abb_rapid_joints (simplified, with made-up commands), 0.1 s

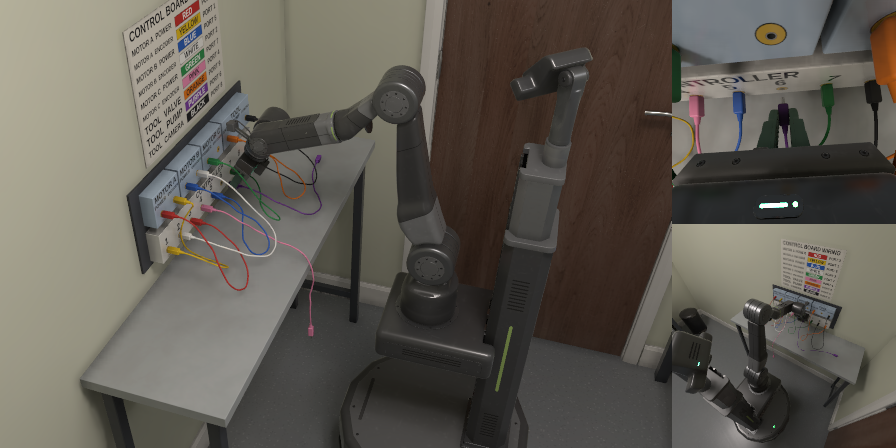R joints 0 22 88 -1 39 2, 614 -68 112, 51 -1 -86, -2 -100 1, 13. Torso joints 274. Base. Camera -84 1382 1177, 22 -77 -60, -96 -29 1
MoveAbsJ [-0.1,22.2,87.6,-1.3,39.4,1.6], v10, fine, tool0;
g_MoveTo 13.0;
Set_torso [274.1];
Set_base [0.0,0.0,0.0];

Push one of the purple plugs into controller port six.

MoveAbsJ [0.5,22.6,86.7,0.5,39.8,-0.3], v80, fine, tool0;
g_MoveTo 0.0;
Set_base [0.1,0.0,0.0];
